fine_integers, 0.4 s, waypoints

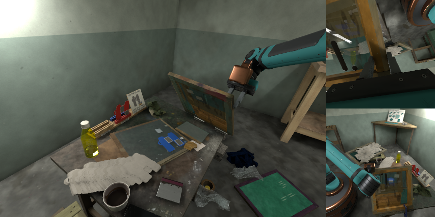R 579 -298 265, 2 72 -69, -100 3 0, 34. Camera 395 325 569, 57 -64 -52, -72 -69 6
57935,-29753,26481,-17184,17629,7332,3390

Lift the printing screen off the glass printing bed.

57629,-29946,26390,-17302,17734,7261,5885
